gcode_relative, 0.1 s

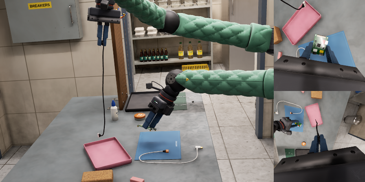R 903 -560 419, 20 -6 -98, 86 -46 21, 7. L 798 -456 77, 43 -37 -82, -90 -20 -38, 44. Camera 1669 407 618, -66 -69 -31, -70 71 -8

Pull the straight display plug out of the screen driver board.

T1 G91 G1 X0.9 Y0.0 Z-3.9 A0.0 B0.0 C0.0 S0.0
T2 G91 G1 X4.9 Y0.5 Z-4.4 A-0.7 B3.7 C3.0 S30.0
